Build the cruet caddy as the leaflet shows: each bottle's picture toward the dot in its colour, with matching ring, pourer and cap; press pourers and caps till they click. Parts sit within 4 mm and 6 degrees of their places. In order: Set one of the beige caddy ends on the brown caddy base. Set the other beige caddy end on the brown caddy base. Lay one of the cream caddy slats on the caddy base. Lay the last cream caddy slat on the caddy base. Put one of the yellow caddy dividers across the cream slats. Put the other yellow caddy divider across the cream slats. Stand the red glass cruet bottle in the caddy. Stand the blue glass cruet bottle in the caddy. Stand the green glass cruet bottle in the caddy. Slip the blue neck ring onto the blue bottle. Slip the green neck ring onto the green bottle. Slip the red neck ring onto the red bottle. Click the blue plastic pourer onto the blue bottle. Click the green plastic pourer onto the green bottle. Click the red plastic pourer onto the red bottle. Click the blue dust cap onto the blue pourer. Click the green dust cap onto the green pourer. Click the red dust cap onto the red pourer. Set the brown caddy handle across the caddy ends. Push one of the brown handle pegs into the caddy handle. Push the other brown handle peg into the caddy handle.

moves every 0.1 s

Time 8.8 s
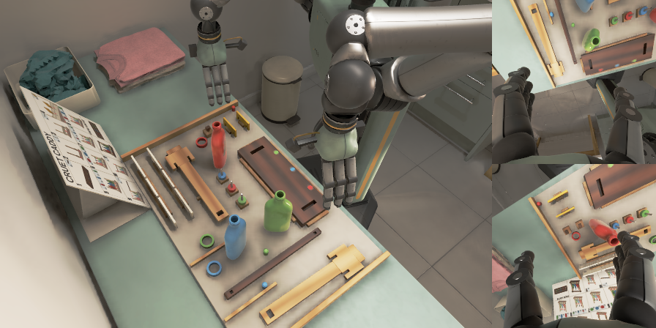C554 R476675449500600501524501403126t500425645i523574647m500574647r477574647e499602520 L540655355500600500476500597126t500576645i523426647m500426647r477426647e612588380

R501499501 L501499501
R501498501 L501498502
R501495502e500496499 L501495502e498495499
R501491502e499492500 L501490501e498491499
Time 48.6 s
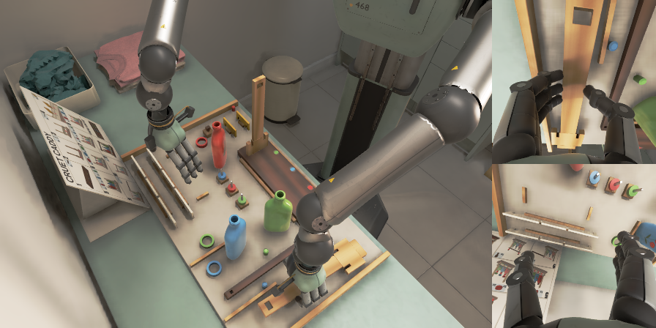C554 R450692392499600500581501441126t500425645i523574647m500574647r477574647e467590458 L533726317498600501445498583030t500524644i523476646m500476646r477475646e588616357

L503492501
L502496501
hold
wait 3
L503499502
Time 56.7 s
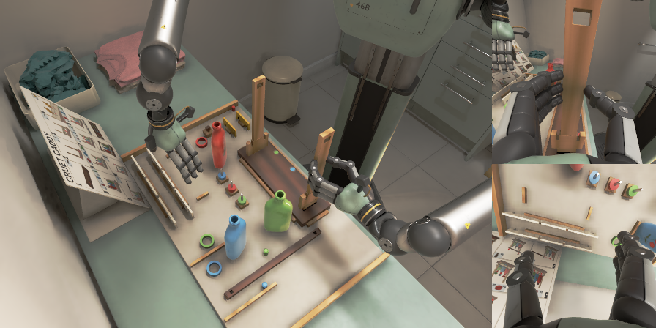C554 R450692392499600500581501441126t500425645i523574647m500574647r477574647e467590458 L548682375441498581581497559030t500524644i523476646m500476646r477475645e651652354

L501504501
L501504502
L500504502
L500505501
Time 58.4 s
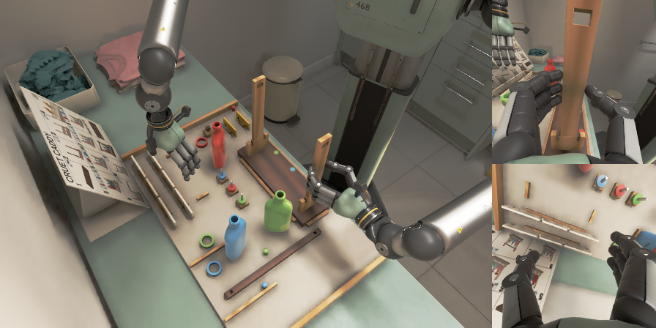C554 R449694393499600500587501450112t500434646i523564647m500564647r477564647e467591458 L548687375441498581581497559034t500526644i523475646m500474646r477474645e649652354

R496506505500487500500t500507499i500489499m500489499r500489499 Lt500503500i500497500m500497500r500497500
R496507505500487500500t500506499i500489499m500489499r500489499 L501499501t500506500i500495500m500495500r500494500
R497506505500487499500t500506500i500489500m500489500r500490500 L503499498t500507500r500495501
R497506505500488499500t500507499i500490500m500490500r500490500 L506499494t500505500i500497500
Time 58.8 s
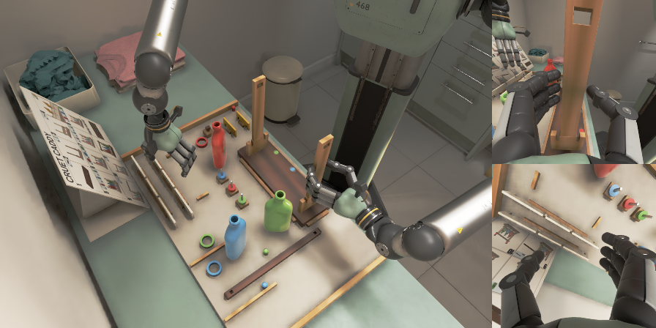C554 R447697394500600501595500468091t500442645i523550646m500550646r477550646e466593458 L548687375441498581581497559041t500530644i523471646m500471646r477470645e649652354

R496506505501488499500t500508499i500489500m500489500r500489500e500510497 L511498487499500499500i500498500r500500501
R497506505501487499500t500510500i500489500m500489500r500488500 L515497480496500498500
R497507505500487499500t500510500i500488500m500488500r500488500 L520492472492500495500e507471483
R497506504500487500500t500510500i500488500m500488500r500488500 L524487467488501491500e513459481
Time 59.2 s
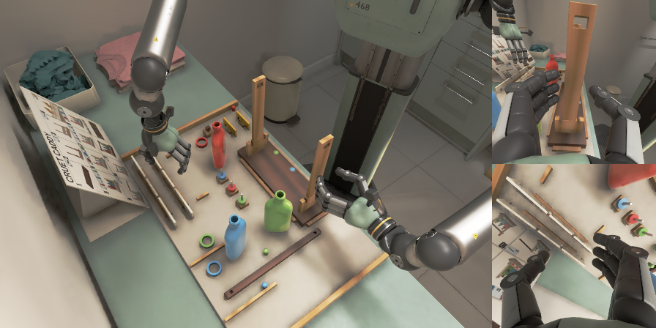C554 R445701396502600502599498489066t500452645i523536646m500536646r477536646e466596458 L554686366441505581581498559046t500533644i523469646m500469646r477469646e651644350

R497506505500487500500t500510500i500488500m500488500r500488500 L527482463483500488500e517454480
R497506505500488499500t500510500i500488500m500488500r500488500e501510497 L528479461479500485500e516448482
R496506506500488499500t500511500i500495500m500495500r500495500e501511497 L528477459477501484500r500499500e510441485
R496507506500487499500t500512500i500495500m500495500r500495500 L527476459477501484500e504439487
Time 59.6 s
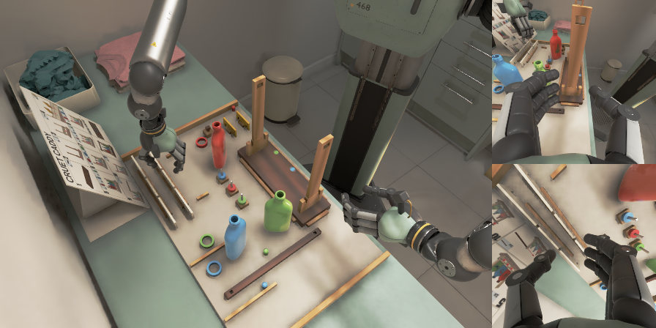C554 R444704398503600503600497508042t500463645i523523647m500523647r477523647e466598458 L566678348446540574580498559046t500533644i523469646m500469646r477469646e659622342

R496506505500487499500t500512500i500497500m500497500 L527476460477500483500e502440492
R496506505500488499500t500512500 L528476460476500483500e499442495
R496506505500488499500t500507498i500495499m500495499r500495499e502512497 L526478462479501485500e491447497
R496507506500487499500t500501500i500499500m500499500r500499500e500511497 L523480466482501487500e490452499
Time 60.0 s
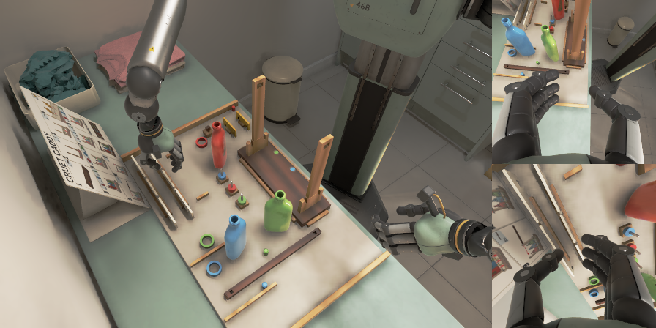C554 R442707400504600504596495527027t500476645i523520646m500520646r477520646e466600458 L578669330460573556580498560046t500533644i523469646m500469646r477468646e661598340

R496507506500487499500t500502500 L517484472487500491500e490464501
R496506505500488499500t500506499i500498500m500498500r500498500 L513488480492500494500e488475501
R497507505500488499500t500516495i500492498m500492498r500493498e502509496 L509493488e488483500
R497507505500488499500t500501500i500501500m500501500r500501500e501511497 L504496494e491491499
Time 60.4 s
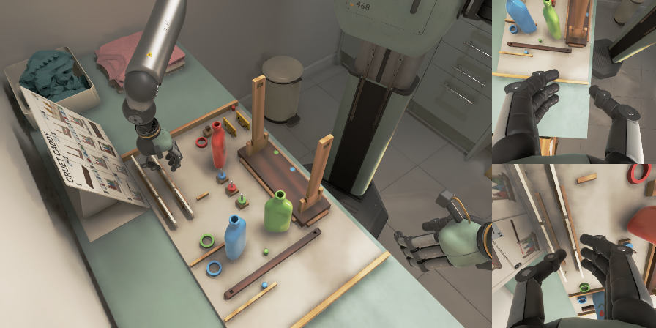C554 R440711402505600505589493545018t500481643i523517646m500517646r477517646e467603457 L584664320467583545580499560046t500533644i523469646m500469646r477468646e659585341

R497506504499490499500e501510496 L502498498499500499500
R498507504499492500500
R499508504500495500500 L500499503
R499508503500497500500
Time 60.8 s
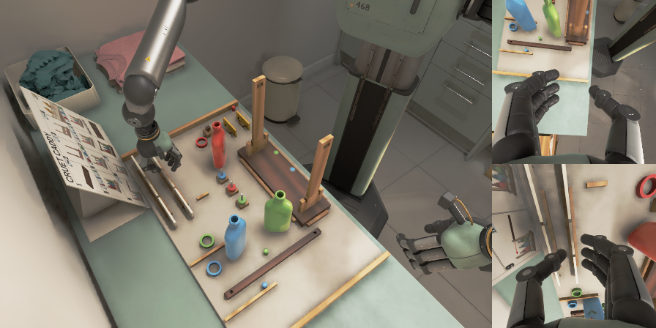C554 R438714403505600506583492556023t500479644i523519646m500519646r477519646e467605457 L584664319468583545580498561046t500533644i523469646m500469646r477468646e658584341

R500507501
R501507501
R501505501
R501502501
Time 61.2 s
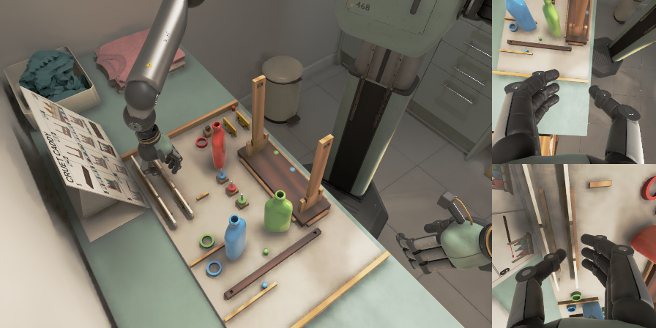C554 R438717403505600506582492557023t500479644i523520646m500520646r477519646e467608456 L584664319468583545580498560046t500533644i523469646m500469646r477468646e658584341

R501500501
hold
hold
R501503501t500502500i500497500m500497500r500497500
R502508501t500504500i500496500m500496500r500496500
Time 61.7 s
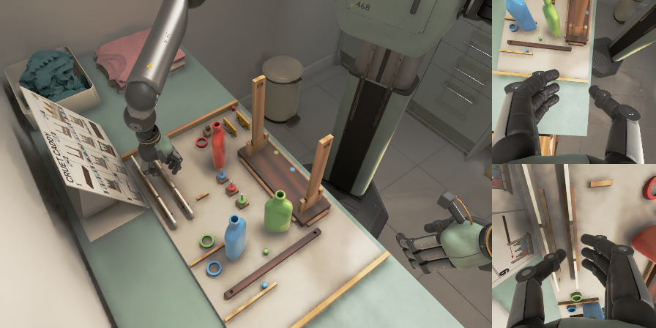C554 R438718403505600505582493557023t500479644i523520646m500520646r477519646e467608456 L584664319468583545580498560046t500533644i523469646m500469646r477468646e658584341

R502516501
R501521500500500499500t500502500i500499500m500499500r500499500
R501521500t500510497i500495499m500495499r500495499
R501518501t500501500i500498500m500498500r500498500
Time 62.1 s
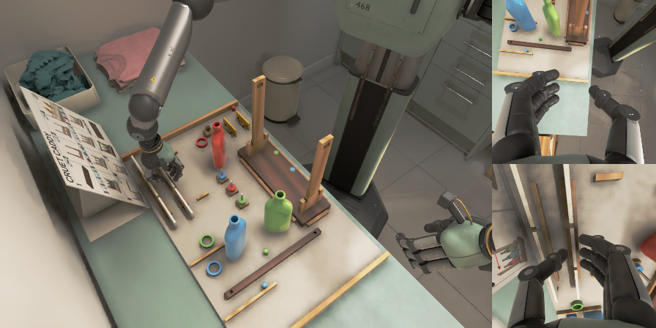C554 R439727402506600506582491557015t500483644i523516646m500516646r477515646e470615452 L584664319468583545580498560046t500533644i523469646m500469646r477468646e658584341

R501511502t500503501i500496501m500496501r500496501
R501505502t500501502i500497501m500497501r500497501
R501502502t500502501i500496500m500496500r500496500
Rt500504501i500494500m500494500r500494500
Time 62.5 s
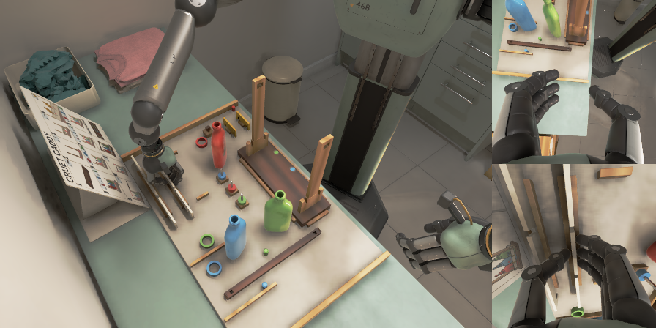C554 R439730403506600506582492557009t500486645i523512647m500512647r477512647e471617451 L584664319468583545580498560046t500533644i523469646m500469646r477468646e658584341

Rt500505500i500495500m500495500r500495500
R501499501499500500500t500505500i500495500m500495500r500495500
Rt500507497i500496498m500496498r500496498
R500498501t500517491i500491495m500491495r500491495
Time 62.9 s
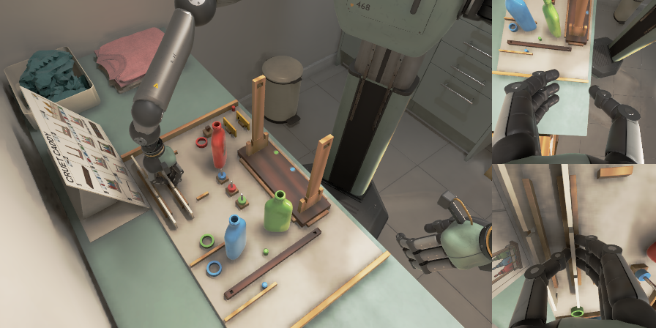C554 R439730403506600505582492557003t500488646i523508647m500508647r477508648e471617452 L584664319468583545580498560046t500533644i523469646m500469646r477468646e658584341

R500494501t500526484i500486493m500486493r500486493
R501487501t500527483i500485493m500485493r500485493e499498501
R501480501r500484493
R501477502i500484493m500484493
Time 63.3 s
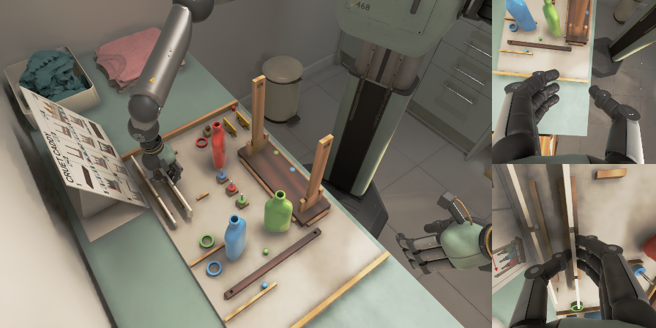C554 R439726402506600505582492557000t500490644i523508646m500508646r477508646e469615454 L584664319468583545580498560046t500533644i523469646m500469646r477468646e658584341

R501479502
R501484501
R501492502
hold
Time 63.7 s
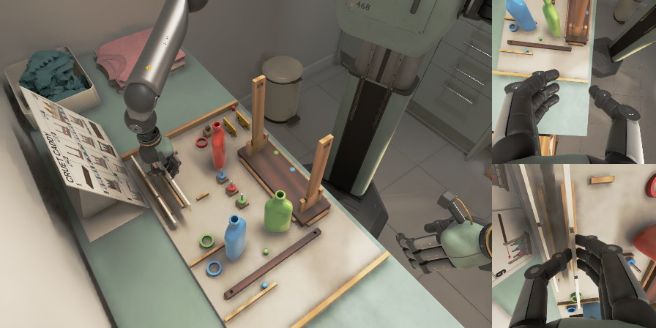C554 R439719402506600505582492557000t500490644i523508647m500508647r477508647e467610456 L584664319468583545580498560046t500533644i523469646m500469646r477468646e658584341

R501499502
hold
hold
hold
R502493501
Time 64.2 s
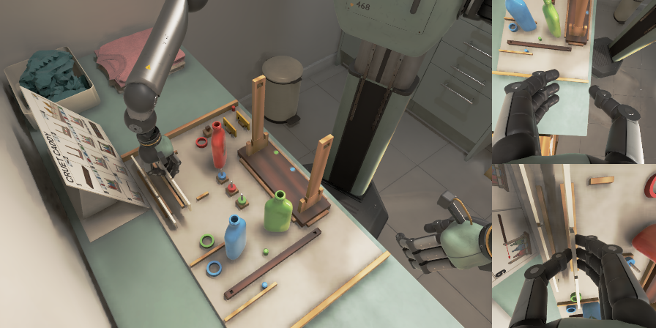C554 R439719403506600505582492557000t500490644i523508647m500508647r477508647e467610456 L584664319468583545580498560046t500533644i523469646m500469646r477468646e658584341

R503485501
R508475500
R516467499
R526461498
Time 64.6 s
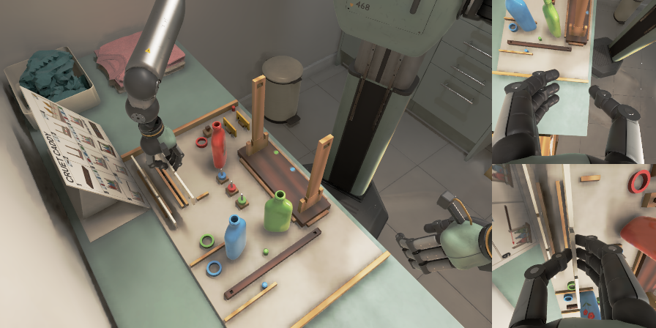C554 R444707402506600505582493557000t500490644i523508647m500508647r477508647e465604460 L584664319468583545580498560046t500533644i523469646m500469646r477468646e658584341

R534458497501500500500
R543458497
R548463499501500499500e500474505
R551468503e502474502
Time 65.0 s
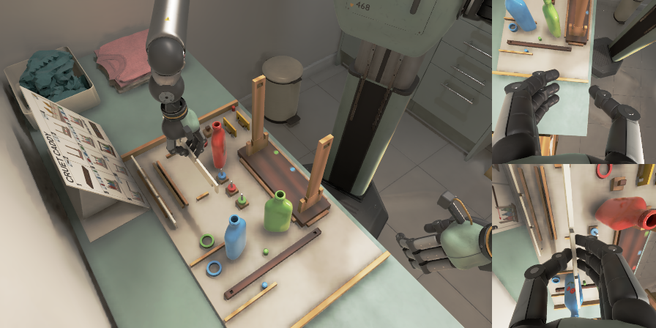C554 R462690400506600505582492557000t500490644i523508647m500508647r477508647e464593465 L584664319468583545580498560046t500533644i523469646m500469646r477468646e658584341

R553473505e504473500
R557479506501500498500e505479496
R559485506e506488491
R559491503501500498500
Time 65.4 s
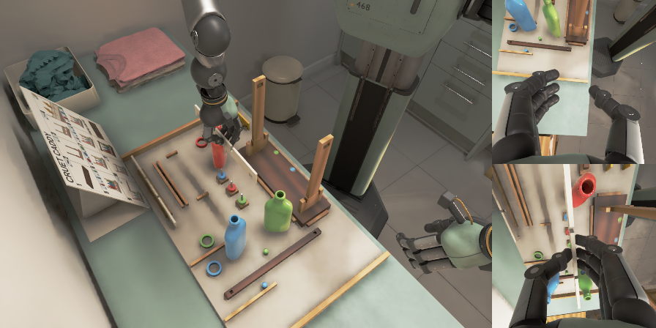C554 R484683402507600506582491557000t500490644i523508647m500508647r477508647e465584465 L584664319468583545580498560046t500533644i523469646m500469646r477468646e658584341

R560496500501500498500t500525485i500484492m500484492r500484492
R557502497502500498500
R553509495 L500499501
R542520496
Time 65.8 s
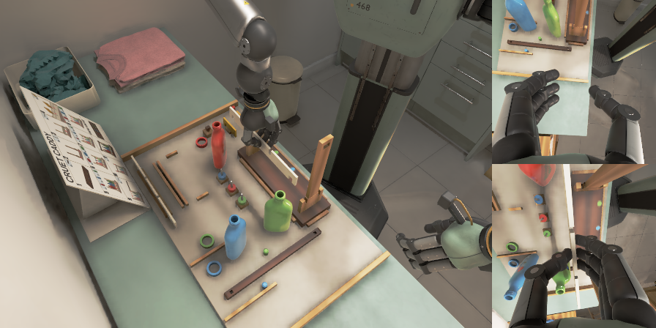C554 R511685400508599508581489557000t500490644i523508647m500508647r477508647e469586454 L584664319468583545580498560046t500533644i523469646m500469646r477468646e658584341

R530532499500500498500e508519479
R518539502
R509541504
R507535506
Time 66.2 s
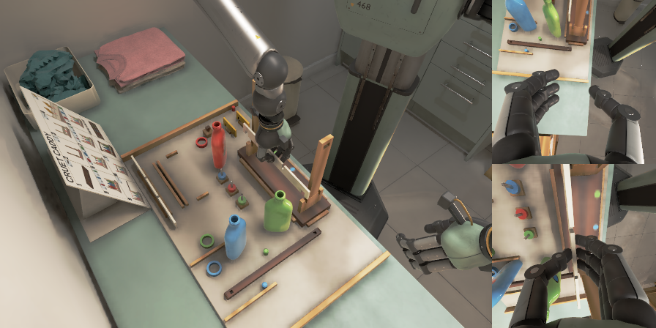C554 R519702400510599508581487557000t500490644i523508647m500508647r477508647e472596447 L584664319468583545580498560046t500533644i523469646m500469646r477468646e658584341

R507525507
R507514506
R505506505
R503501503
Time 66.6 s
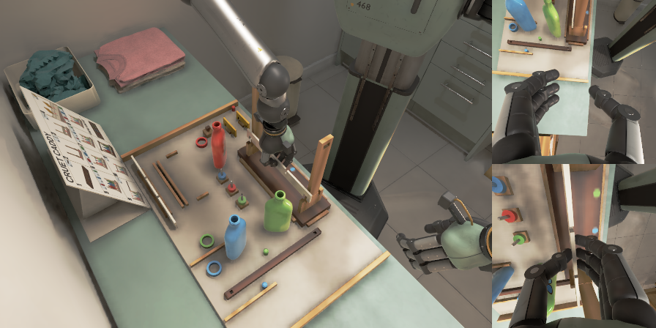C554 R521708402510599508581488557000t500490644i523508647m500508647r477508647e473601446 L584664319468583545580498560046t500533644i523469646m500469646r477468646e658584341

hold
R500499502
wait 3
R500500501
R499501501
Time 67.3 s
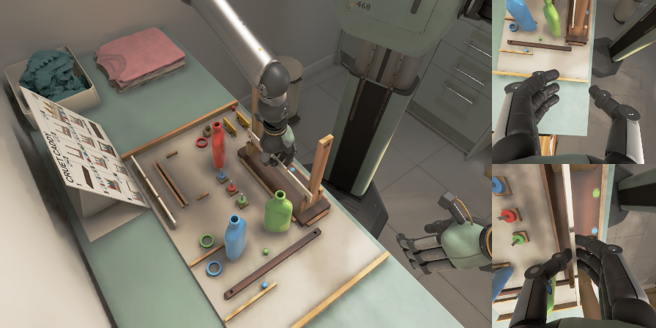C554 R521708402510599508581488557000t500490644i523508647m500508647r477508647e473601446 L584664319468583545580498560046t500533644i523469646m500469646r477468646e658584341

R499502502499500500500
R500502502
R500503502
hold
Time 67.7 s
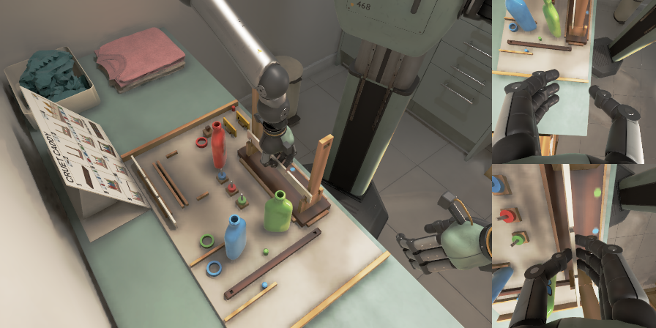C554 R521709402510599507581488557000t500490644i523508647m500508647r477508647e473602446 L584664319468583545580498560046t500533644i523469646m500469646r477468646e658584341

R500502501
R500502501
R500502502
R499503502
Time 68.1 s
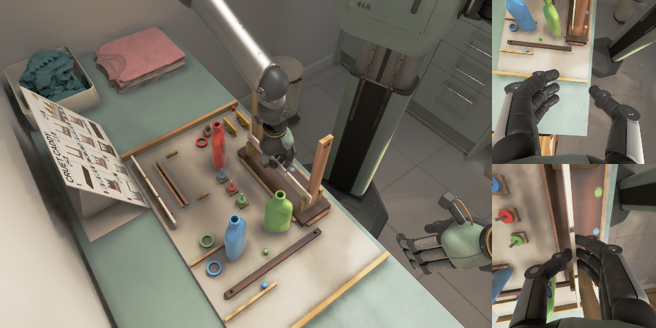C554 R521710402510599507581488557000t500490644i523508647m500508647r477508647e473603446 L584664319468583545580498560046t500533644i523469646m500469646r477468646e658584341

R499504501
R500504501t500524486r500483492
R500504501
R500504501
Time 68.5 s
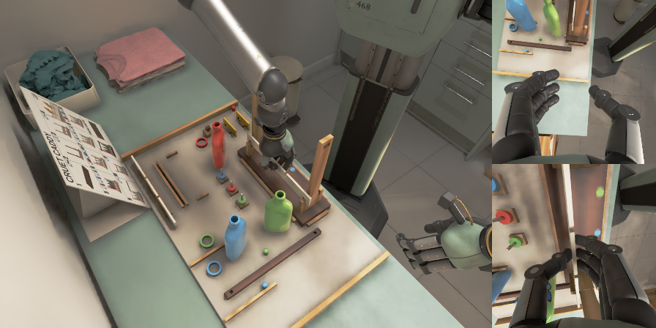C554 R521712402510599507581488557000t500490644i523508647m500508647r477508647e473604446 L584664319468583545580498560046t500533644i523469646m500469646r477468646e658584341

R500503502
R500501502
R500500501
R500500501
hold
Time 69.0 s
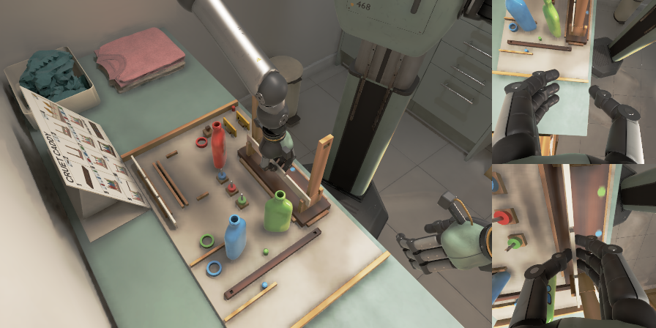C554 R521713402510599507581488557000t500490644i523508647m500508647r477508647e473605445 L584664319468583545580498560046t500533644i523469646m500469646r477468646e658584341

R500500502
hold
R501500502
R501500502
hold
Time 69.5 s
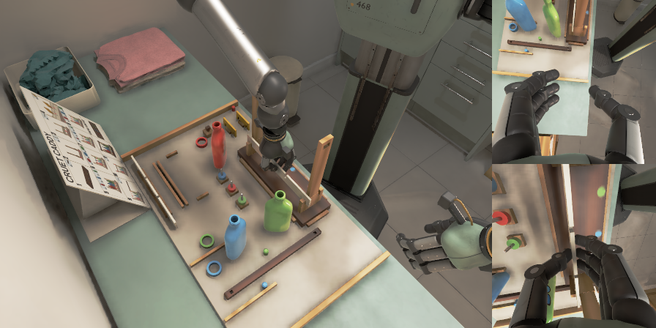C554 R521714402510599507581488557000t500490644i523508647m500508647r477508647e473605446 L584664319468583545580498560046t500533644i523469646m500469646r477468646e658584341

R499500501
R499501500
hold
R499500501
R499500501
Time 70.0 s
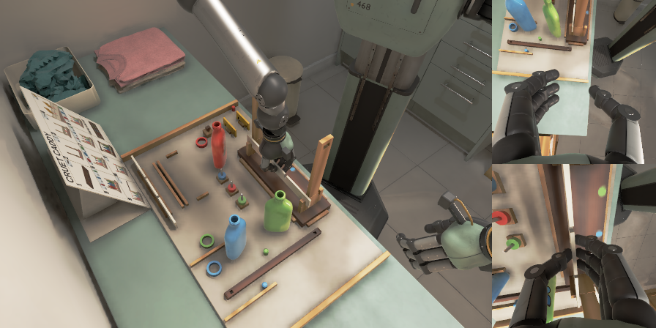C554 R521714402510599507581488557000t500490644i523508647m500508647r477508647e473605445 L584664319468583545580498560046t500533644i523469646m500469646r477468646e658584341

R499501502
R500502502
R500503501
R500504501
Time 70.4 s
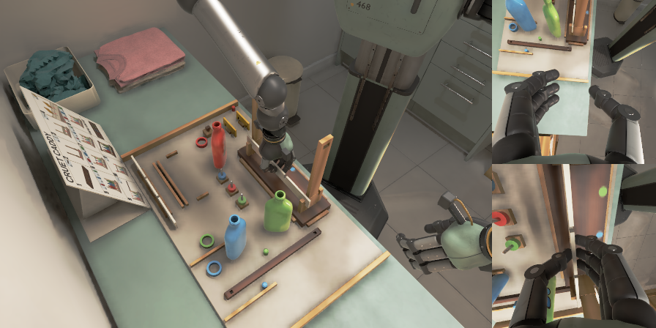C554 R521715402510599507581488557000t500490644i523508647m500508647r477508647e473606445 L584664319468583545580498560046t500533644i523469646m500469646r477468646e658584341

R500504502
R500504502
R500504501
R500504501
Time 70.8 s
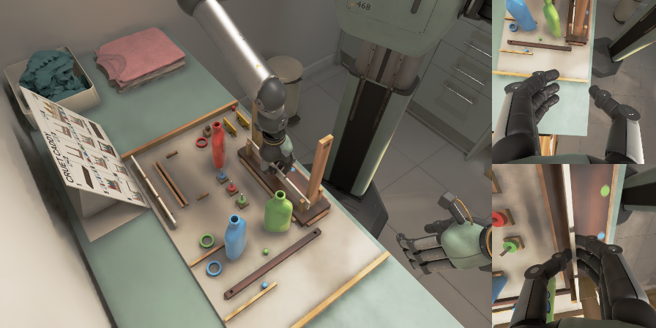C554 R521717402510599507581488557000t500490644i523508647m500508647r477508647e474608445 L584664319468583545580498560046t500533644i523469646m500469646r477468646e658584341

R500504502
R500503502
R500499501
hold
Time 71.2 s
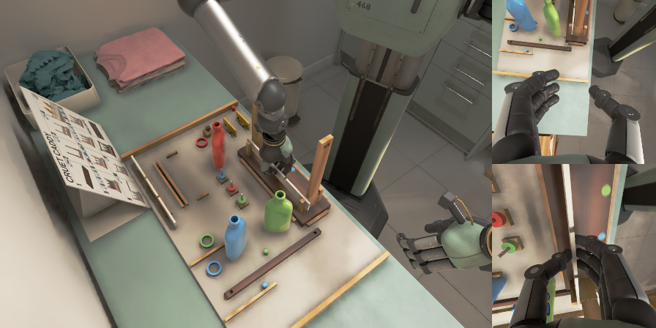C554 R521718402510599507581488557000t500490644i523508647m500508647r477508647e474608445 L584664319468583545580498560046t500533644i523469646m500469646r477468646e658584341

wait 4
R500500502t500518491i500487494m500487494r500487494
Rt500506497i500496498m500496498r500495498
R499501502t500499500i500501500m500501500r500501500
hold
Ri500501500m500501500r500501500
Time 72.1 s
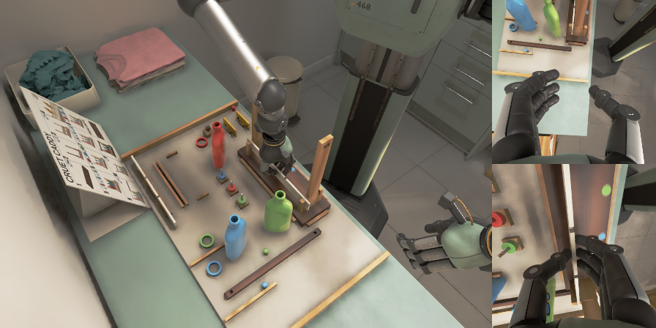C554 R521718402510599507581488557003t500489644i523509647m500509647r477509647e474608445 L584664319468583545580498560046t500533644i523469646m500469646r477468646e658584341

Rt500499500r500501500
Rt500497500i500503500m500503500r500503500
R500499501t500493500i500508500m500508500r500508500
R500494501t500493500i500507500m500507500r500506500
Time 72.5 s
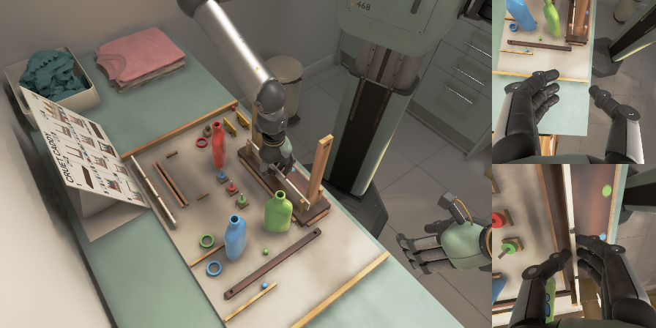C554 R521719402510599507581488557007t500487645i523511647m500511647r477511647e474608445 L584664319468583545580498560046t500533644i523469646m500469646r477468646e658584341

R501488501500501500500t500498501i500501500m500501500r500501500
R501480502500505501500t500497501i500502500m500502500r500502500
R501472502500510501500t500496500i500504500m500504500r500504500
R500464502501516502500
